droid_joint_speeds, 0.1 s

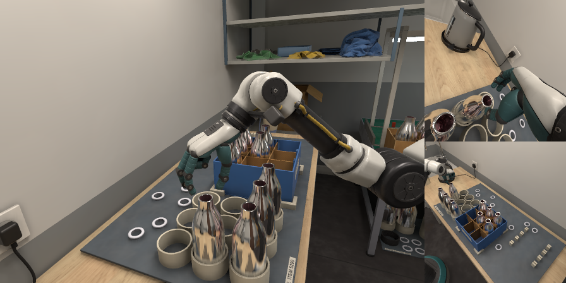R joints 58 -7 74 9 -90 -15, 679 -130 1132, 11 4 -99, 92 38 12, 45, tips 15 17 124, 24 77 125, 6 77 125, -10 40 66, -21 39 59. Torso joints 405. Base. Camera 607 330 1409, 11 -93 -36, -99 -9 -5

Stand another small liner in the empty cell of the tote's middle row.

[-0.06, -0.01, -0.02, -0.01, 0.08, -0.02, 0.53, 0.000, 0.000, 0.000, 0.000, 0.000, 0.000, 0.000, 0.000, 0.000, 0.000, 0.000, 0.000, 0.000, 0.000, 0.000, 0.000, 0.000, 0.000, 0.00]
